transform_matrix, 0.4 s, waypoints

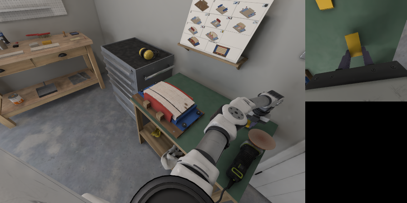R 858 -351 39, 2 0 -100, -31 -95 0, 33. Base. Head 22 45. Camera 246 30 663, 66 27 -71, 37 -93 0
matrix: 0.951 -0.309 0.017 0.858 -0.309 -0.951 -0.003 -0.351 0.017 -0.003 -1.000 0.039; gripper: 0.033
base: 0.000 0.000 0.000
head: 0.384 0.784

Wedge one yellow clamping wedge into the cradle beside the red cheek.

matrix: 0.982 0.046 0.182 0.858 0.065 -0.993 -0.098 -0.345 0.177 0.108 -0.978 0.130; gripper: 0.000
head: 0.382 0.784
